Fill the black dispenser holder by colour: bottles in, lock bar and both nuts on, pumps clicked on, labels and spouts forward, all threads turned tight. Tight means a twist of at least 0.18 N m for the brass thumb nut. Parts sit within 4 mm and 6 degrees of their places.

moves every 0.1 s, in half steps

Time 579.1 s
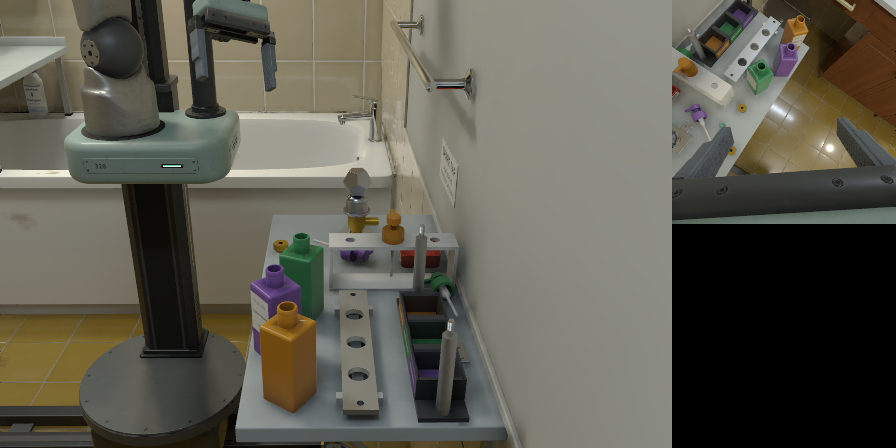C526 R464557499512582445423473443110e391462572

R500500500500500500460
R501506493505508497460
R502516478512518492460
R504526470518526491469
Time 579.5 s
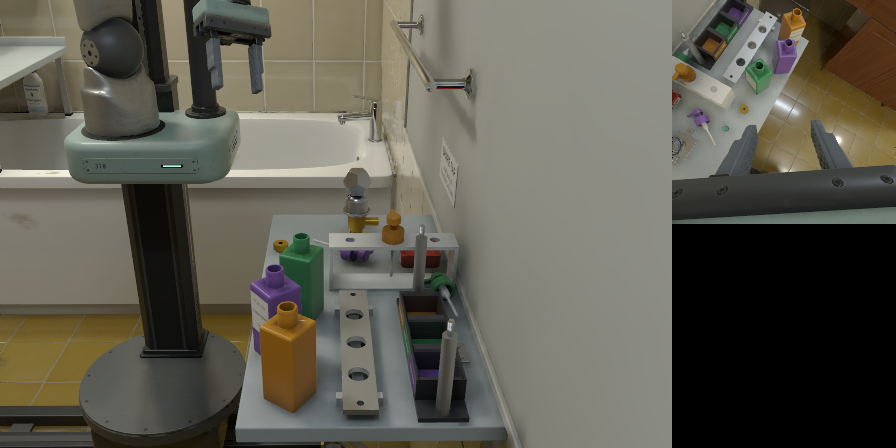C526 R464559497511585448418477447056e393462570

R504526467519528490500
R502526468520528488500
R502526468520528488500
R505526468519528487500
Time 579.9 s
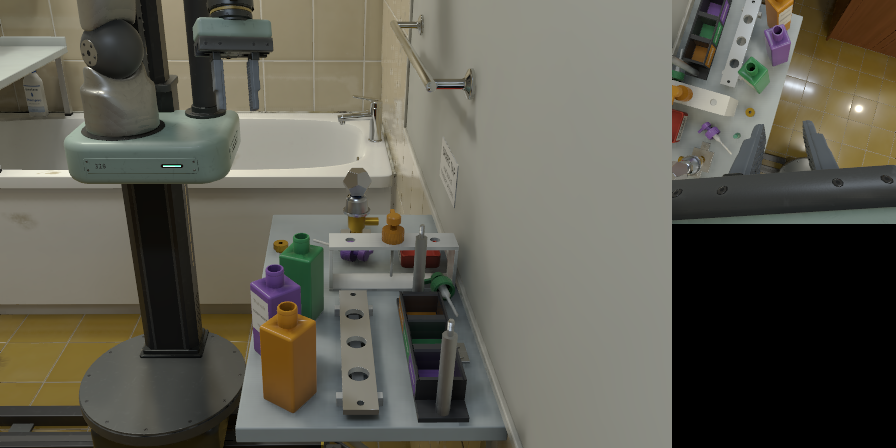C526 R465565490508591459407492464039e402463563

R505524468517528488500
R505524468519528490500
R505526468520528488500
R505526468520530488500
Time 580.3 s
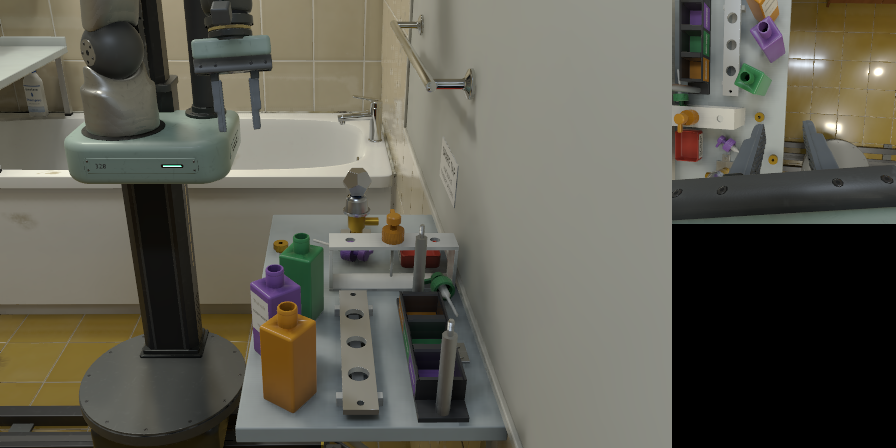C526 R466571482509596473401506487039e410465555

R504524470520528488500
R505524468519528490500
R505524468519528490500
R508524468519528487500
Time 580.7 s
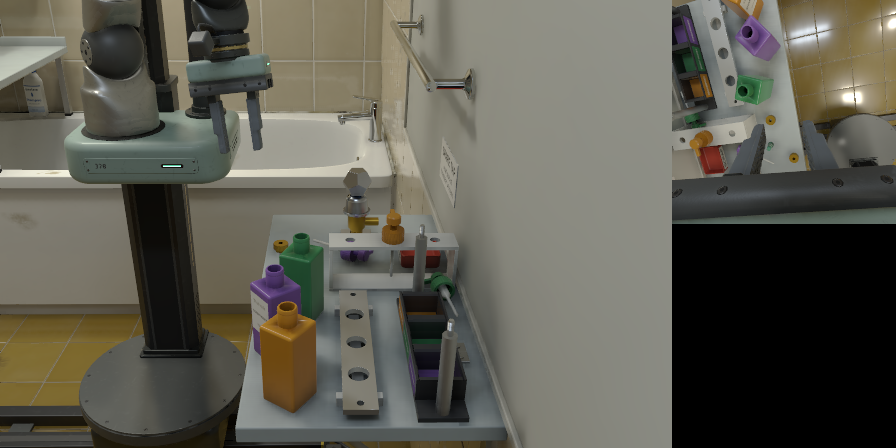C526 R468577475513598485402514511039e415469546

R505524468519528487500
R505522471516526490500
R505518475515522491500
R506518477515522491500
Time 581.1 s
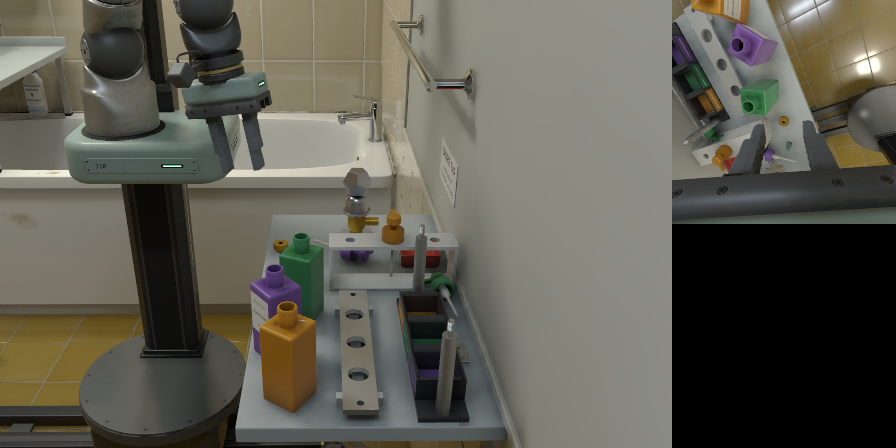C526 R469581469518598494406519529039e419473537

R505520471516524490500
R507522469519526490500
R508522468520528488500
R508524468519528487500e510528456
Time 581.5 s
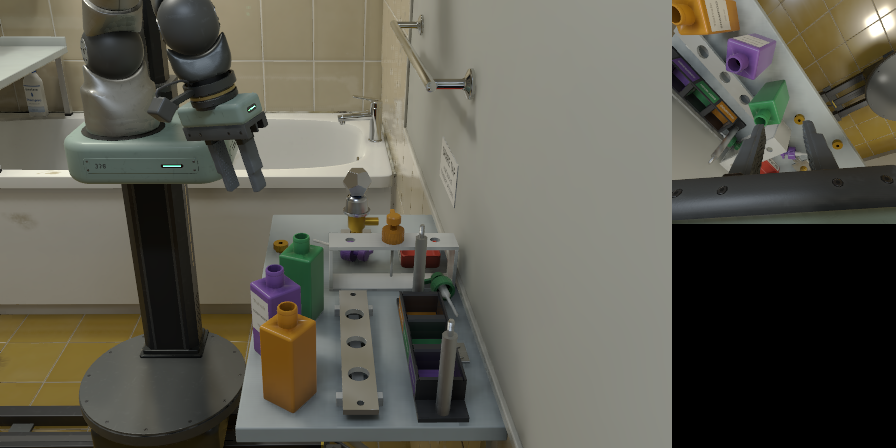C526 R471586462526596505418520553039e420478527

R506524467519530487500
R508522465520530488500
R508522465520528488500
R509522466519528490500
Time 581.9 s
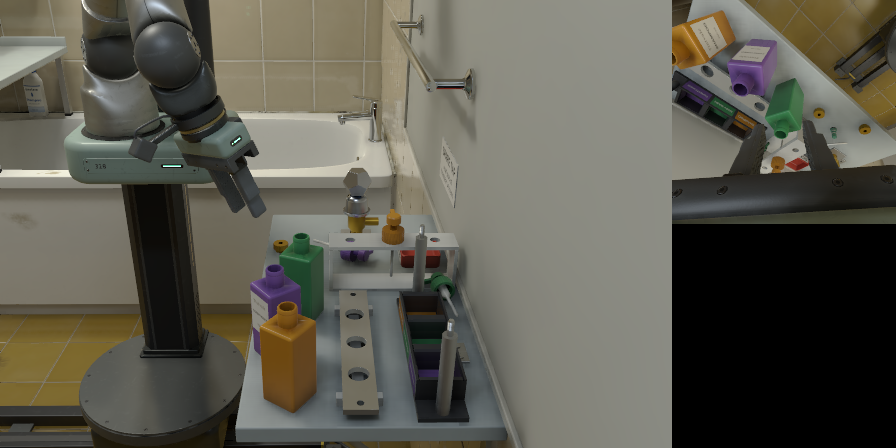C526 R472591454537592512433517573039e422485517

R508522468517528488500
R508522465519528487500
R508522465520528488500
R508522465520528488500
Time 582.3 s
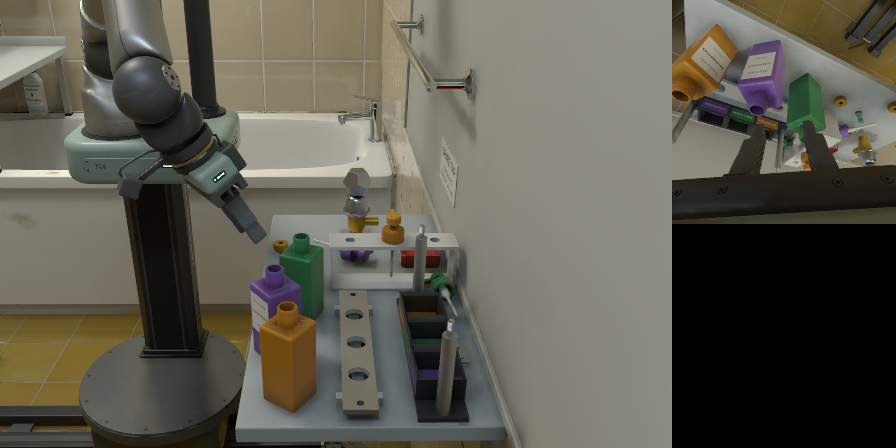C526 R474596447548586516452510587039e421492508

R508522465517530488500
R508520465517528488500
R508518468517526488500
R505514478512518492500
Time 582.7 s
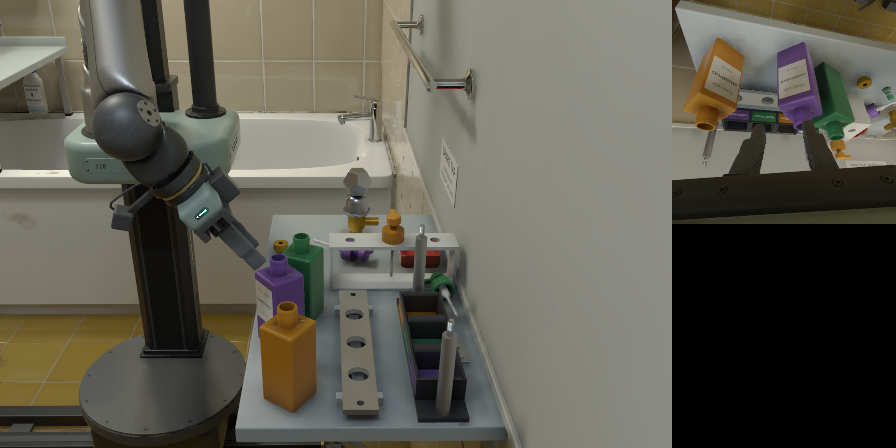C526 R476601439558580517472501596039e419500500

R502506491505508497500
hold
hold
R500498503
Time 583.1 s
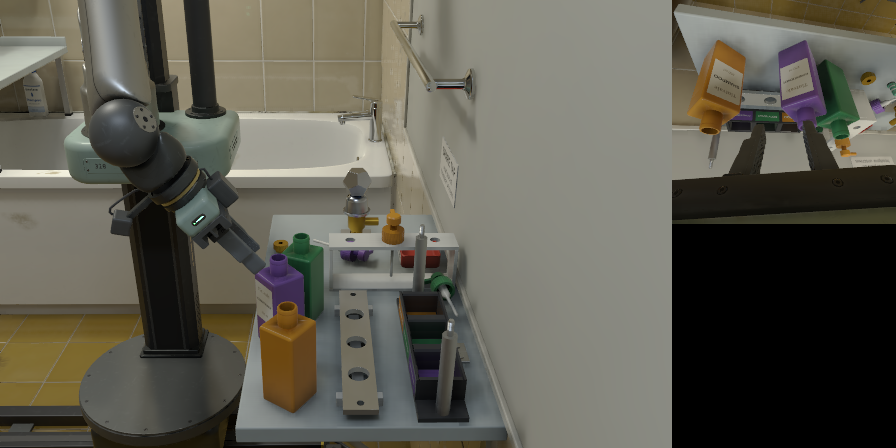C526 R476601439559579517473500596039e418501499

R501498514499508502500
R501498527499518502500e507468529
R503496531499520502500e506466531
R503498525500516503500
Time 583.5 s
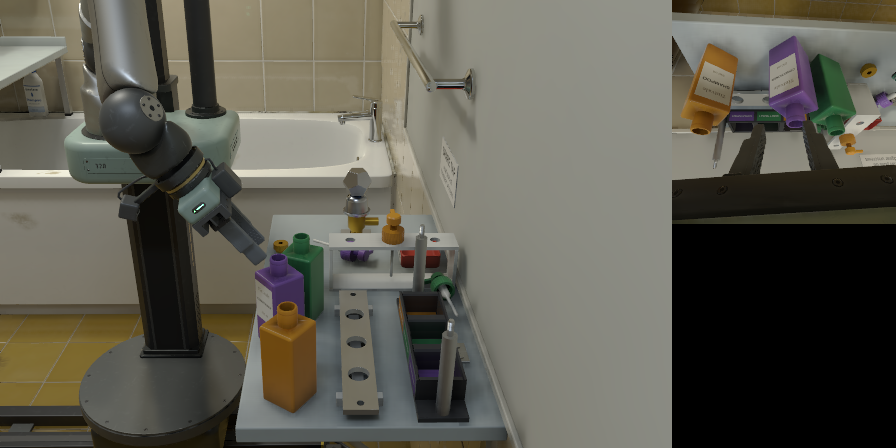C526 R477600444560580509485500599039e419496504

R504504524500514503500
R511512522499514502500
R520524514500510500500
R526534506
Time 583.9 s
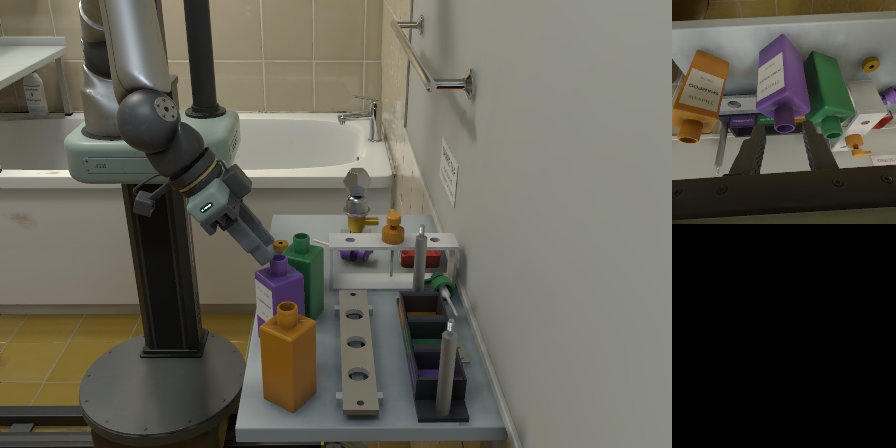C526 R480604448559580504493500600039e420493506

R526536503
R522528502
R511514499
hold
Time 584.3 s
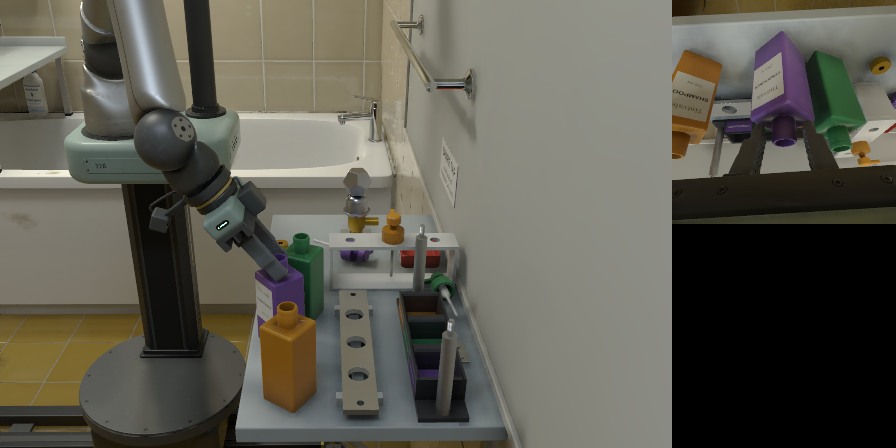C526 R483609448559580504493500600039e422497504

R500500500
R500500500500500500477
hold
hold
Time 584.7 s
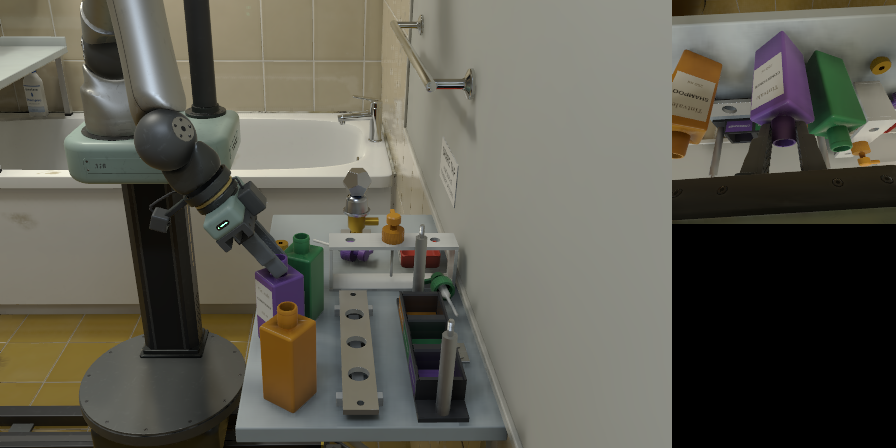C526 R483609448559580504493500600025e422497504

hold
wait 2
R500478500
R505456497500502500500
R523448485500510500500
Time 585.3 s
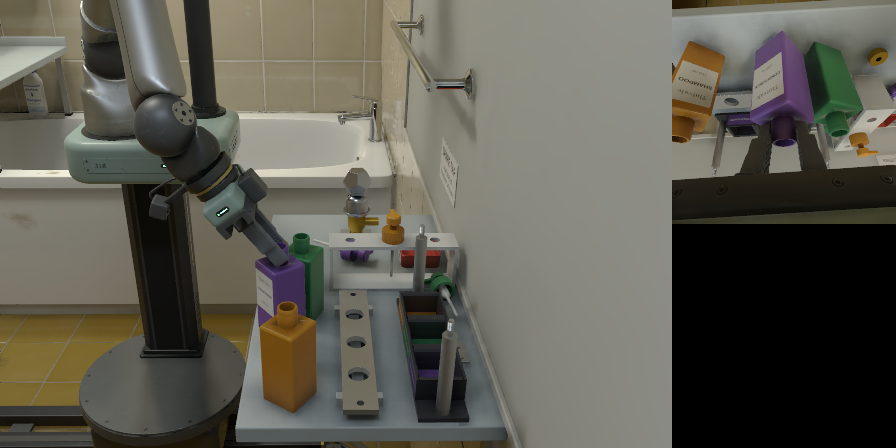C526 R484603448559580503495500600025e422495506

R541454472500518500500
R561458457500526500500
R576462448498532499500e551512516
R582470443498534499500
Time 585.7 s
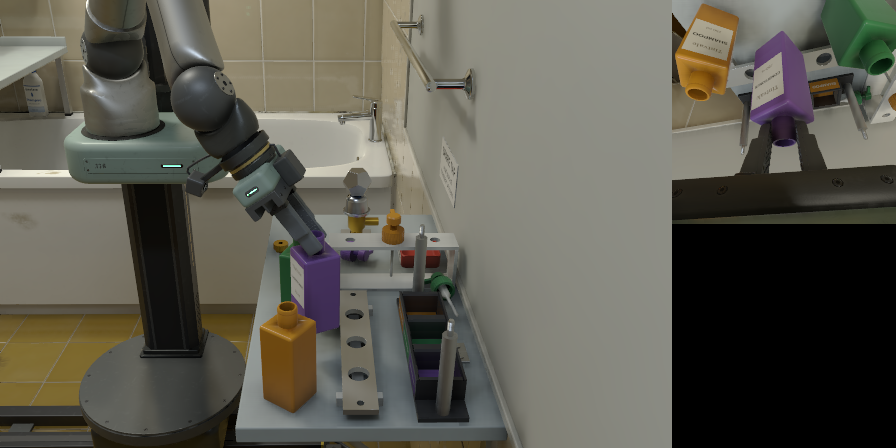C526 R499595438559580491516500599025e430495510

R584478444500532500500
R585486446500532500500
R592494453498532499500
R594500463498530499500
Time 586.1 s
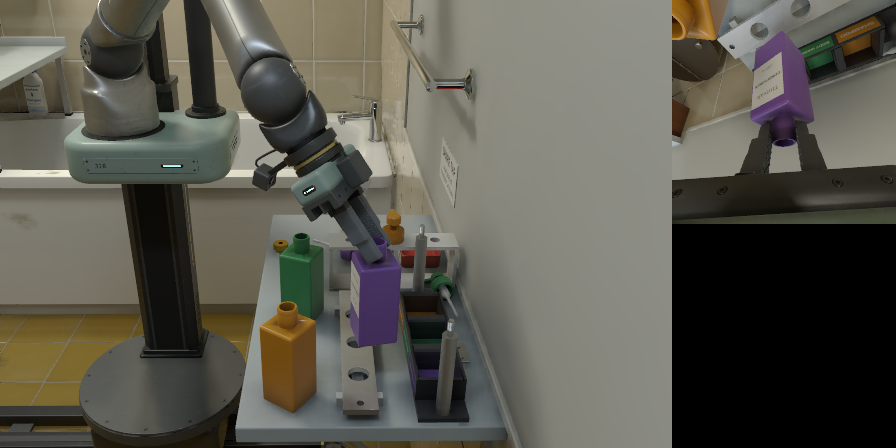C526 R519592427555581477539500592025e444505511

R594504470498528499500
R583506477498524499500
R567508484498518499500
R540516489500512500500
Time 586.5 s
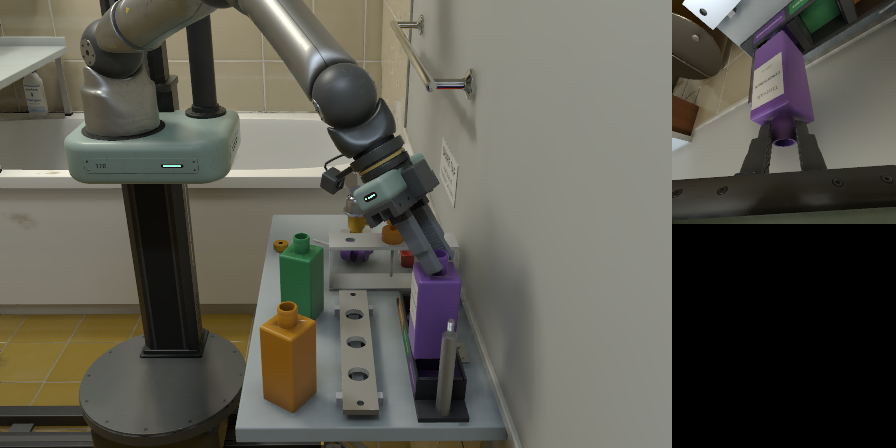C526 R534594423551580469552500585025e457519513

R518522494
R504514498
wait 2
R500498500
R500500500
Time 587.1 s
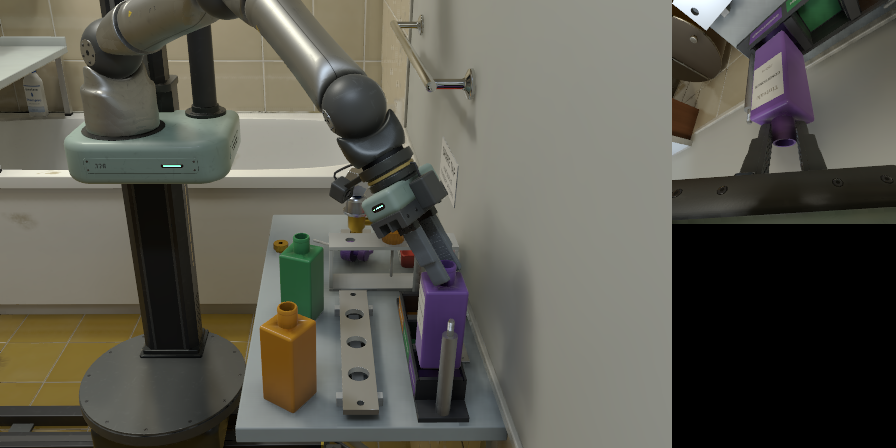C526 R537597422550580468554500584025e459523513

R500510500
R500520500e507512501
R500526500
R502530501
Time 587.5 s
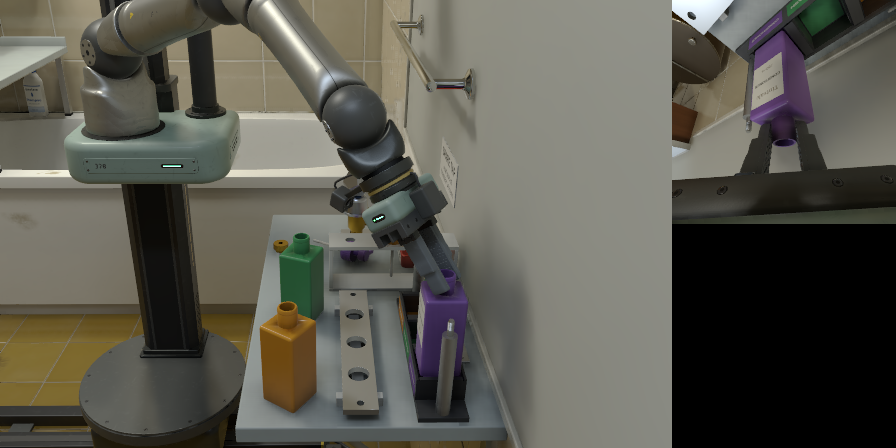C526 R537601422550581468554500584025e460525513

R498532499
R498530499
R499518502
R502506501498500499518
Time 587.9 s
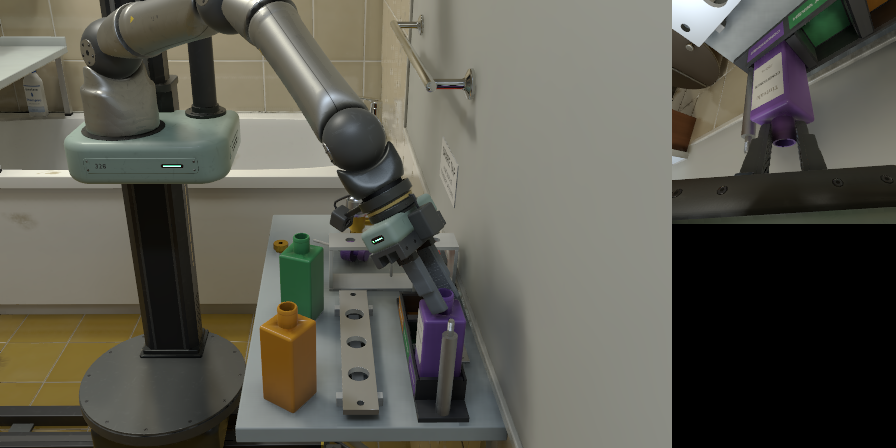C526 R537607422550580468554500584025e460528512

R500500500
hold
hold
hold
hold
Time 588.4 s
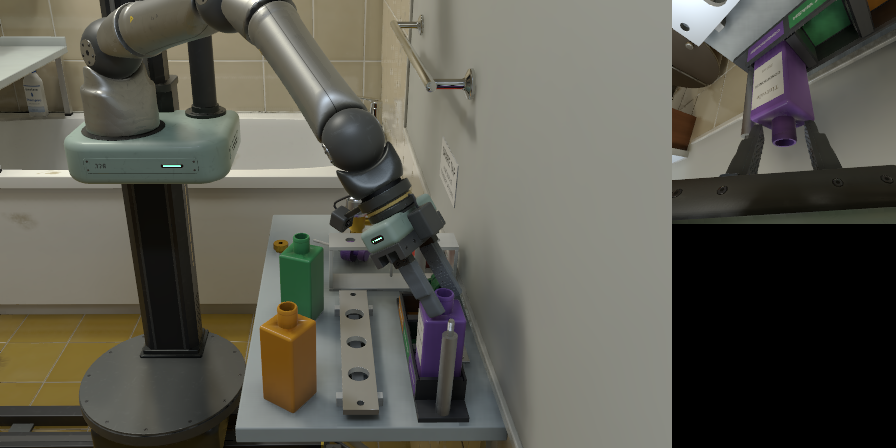C526 R537607422550580467554501584043e460527512

R488484508
R479470516500502500497
R475474521498508499500
R474496523497516497500
